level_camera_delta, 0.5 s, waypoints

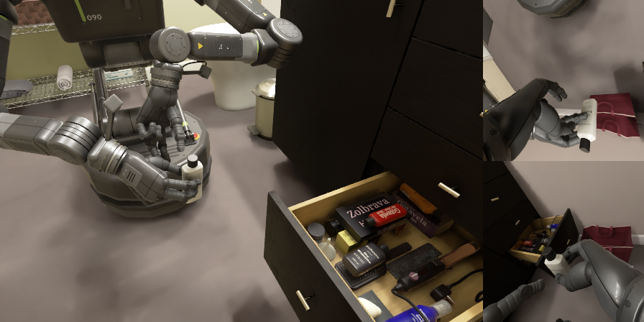R -113 408 441, 67 55 50, 51 14 -85, 19, tips 15 32 124, 24 65 125, 6 66 125, -10 42 56, -22 42 51. L -158 378 494, 28 58 -77, 68 -68 -26, 53, tips 15 -12 124, 24 -80 125, 7 -81 125, -10 -40 66, -21 -39 60. Camera 920, -1 63 77, 100 1 0

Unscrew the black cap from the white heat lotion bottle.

R494548503452510467485t503529487i498484495m499485494r500499501l500500500 L513515500544547463484t500491500i500508500m500508500r500500500l500499499
